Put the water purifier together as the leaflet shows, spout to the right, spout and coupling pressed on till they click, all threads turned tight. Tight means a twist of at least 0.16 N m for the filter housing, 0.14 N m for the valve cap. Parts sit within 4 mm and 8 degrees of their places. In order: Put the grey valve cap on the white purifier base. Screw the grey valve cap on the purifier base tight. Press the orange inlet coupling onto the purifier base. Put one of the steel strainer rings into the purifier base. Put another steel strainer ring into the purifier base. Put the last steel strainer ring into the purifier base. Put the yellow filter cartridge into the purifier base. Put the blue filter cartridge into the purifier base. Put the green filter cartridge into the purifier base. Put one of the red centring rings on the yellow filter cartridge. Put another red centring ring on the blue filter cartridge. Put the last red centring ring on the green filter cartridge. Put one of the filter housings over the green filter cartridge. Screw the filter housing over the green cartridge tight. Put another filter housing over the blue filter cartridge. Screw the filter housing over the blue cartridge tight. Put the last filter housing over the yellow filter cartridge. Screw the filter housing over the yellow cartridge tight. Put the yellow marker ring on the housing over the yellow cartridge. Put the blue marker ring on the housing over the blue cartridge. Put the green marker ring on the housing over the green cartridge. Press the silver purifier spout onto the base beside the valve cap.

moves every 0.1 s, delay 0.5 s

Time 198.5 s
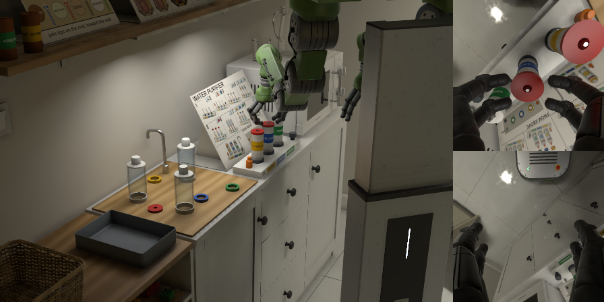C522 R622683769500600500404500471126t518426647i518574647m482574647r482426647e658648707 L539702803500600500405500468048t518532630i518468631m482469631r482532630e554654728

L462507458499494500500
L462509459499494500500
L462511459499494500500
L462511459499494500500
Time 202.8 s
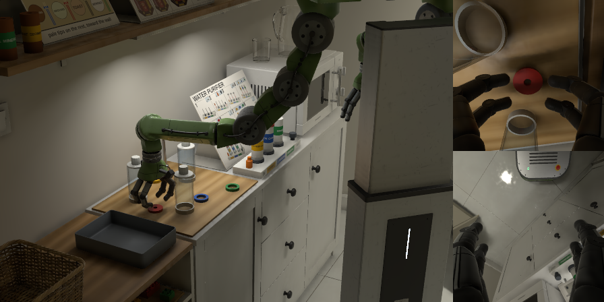C522 R622683769500600500404500471126t518426647i518574647m482574647r482426647e658648707 L447737697501600500434500425046t518531630i518469631m482470631r482530630e522663684

Lt500503500i500505500m500500499r500495500
Lt500500499i500503498m500504498r500497499
L501498500t500496498i500507497m500508497r500493497
L501492500t500492497i500512494m500513495r500488494
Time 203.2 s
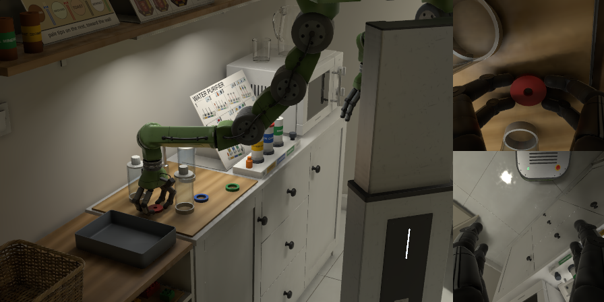C522 R622683769500600500404500471126t518426647i518574647m482574647r482426647e658648707 L447739697500600500434500425035t518525631i518474631m482475631r482525631e522663684

L501485499i500513494r500487493
L501483499r500487494
L501484499
L501490499
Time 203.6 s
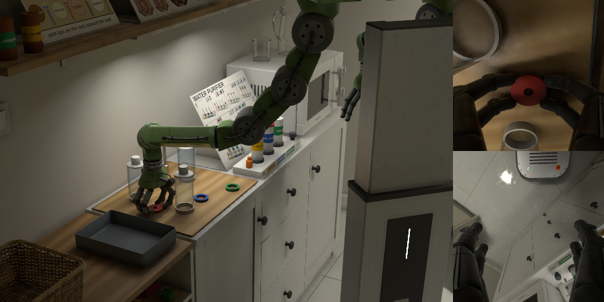C522 R622683769500600500404500471126t518426647i518574647m482574647r482426647e658648707 L447739697500600500434500425034t518526630i518476630m482476630r482524631e522663684

hold
L501499500
hold
hold
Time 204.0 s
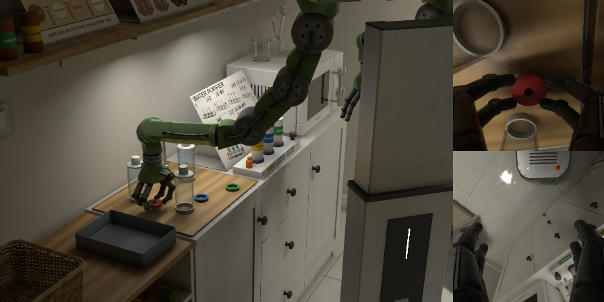C522 R622683769500600500404500471126t518426647i518574647m482574647r482426647e658648707 L447733697500600500434500425034t518526630i518476630m482477630r482524631e523663684

hold
L504492505500502500500
L507483512500504500500
L513475522500506500500
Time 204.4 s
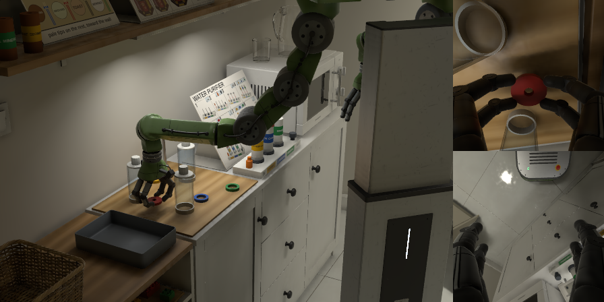C522 R622683769500600500404500471126t518426647i518574647m482574647r482426647e658648707 L447732697500600500434500425034t518526630i518476630m482477630r482524631e523663684

L518470529500507500500
L524470534500507500500
L529472536500507499500
L533478537500506499500
L536482538500505499500
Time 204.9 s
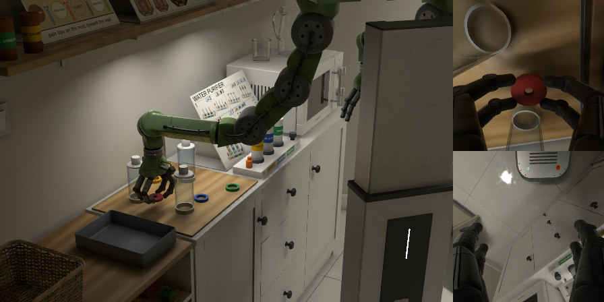C522 R622683769500600500404500471126t518426647i518574647m482574647r482426647e658648707 L449726702500600500430500429034t518526630i518476630m482477630r482524631e525663686

L538486538500505499500
L539489537500504499500
L539490538501504499500
L539490538501504499500
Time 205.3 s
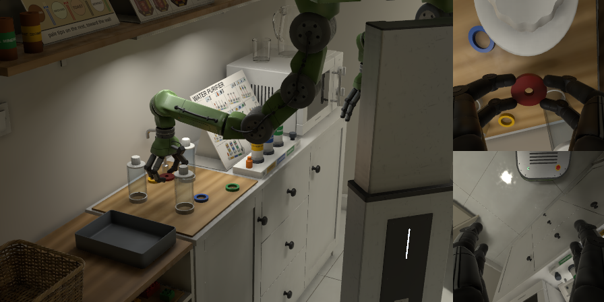C522 R622683769500600500404500471126t518426647i518574647m482574647r482426647e658648707 L459716716499600500424499435034t518526630i518476630m482477630r482524631e532664690

L538490539500504499500
L537490539500504499500
L535489540501505499500
L535490541501505499500
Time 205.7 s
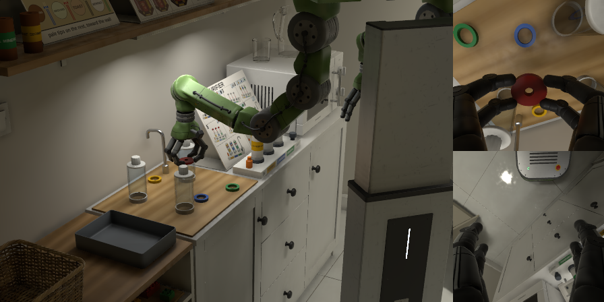C522 R622683769500600500404500471126t518426647i518574647m482574647r482426647e658648707 L474710733499600499420499440034t518526630i518476630m482477630r482524631e539665694

L535491541500504500500
L535491541500504500500
L535491540501505499500
L535492540501505499500
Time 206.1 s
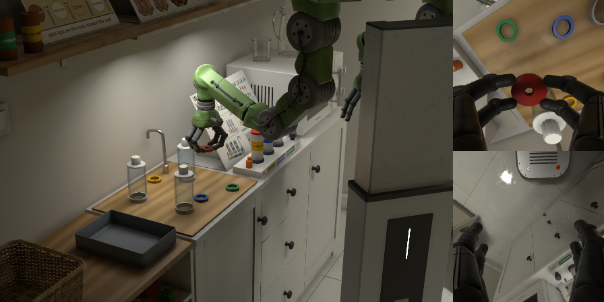C522 R622683769500600500404500471126t518426647i518574647m482574647r482426647e658648707 L490706750500600500416499445034t518526630i518476630m482477630r482524631e543664699

L535494540501504499500
L536495541501504500500
L536496541501505500500
L536496540501505500500
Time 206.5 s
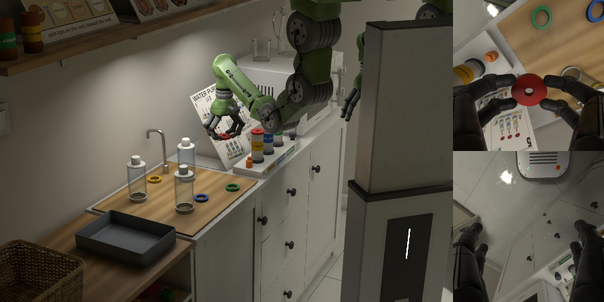C522 R622683769500600500404500471126t518426647i518574647m482574647r482426647e658648707 L504702768499600499413499451034t518526630i518476630m482477630r482524631e545661708

L535497540501504500500
L536498540501504499500
L536498540501505499500
L536498540501505500500
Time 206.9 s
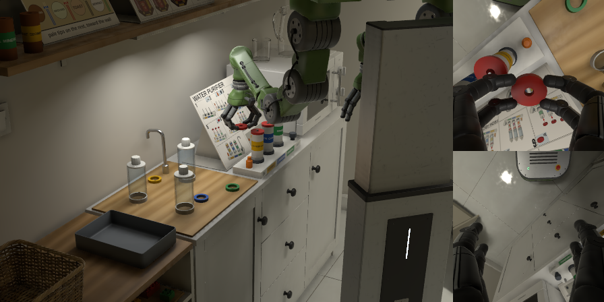C522 R622683769500600500404500471126t518426647i518574647m482574647r482426647e658648707 L519700787500600499410499457034t518526630i518476630m482477630r482524631e548657720

L534499538502504500500t500492496i500512495m500512494
L531499534502504500500
L524499526
L515499517501502499500
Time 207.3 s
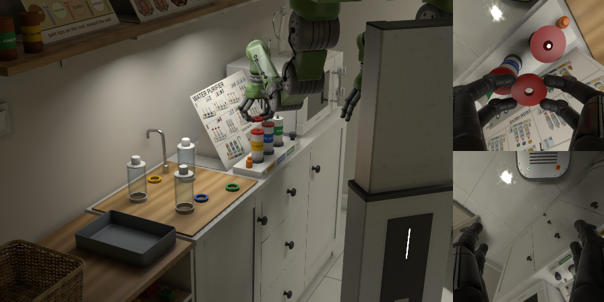C522 R622683769500600500404500471126t518426647i518574647m482574647r482426647e658648707 L534700805500600499407500463034t518526630i518476630m482477630r482524631e552650733

L507499508
hold
hold
L499499498501500500500
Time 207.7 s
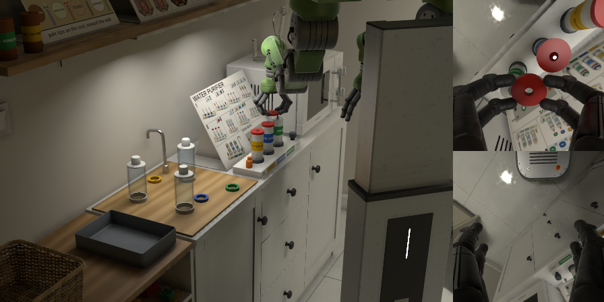C522 R622683769500600500404500471126t518426647i518574647m482574647r482426647e658648707 L548700821499600499405499469034t518526630i518476630m482477630r482524631e557640746

hold
hold
hold
hold
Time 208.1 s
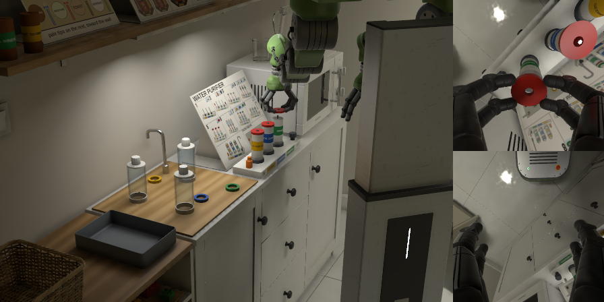C522 R622683769500600500404500471126t518426647i518574647m482574647r482426647e658648707 L551700824500600499404500471034t518526630i518476630m482477630r482524631e558637748

L499500499
L498500499
hold
hold
hold
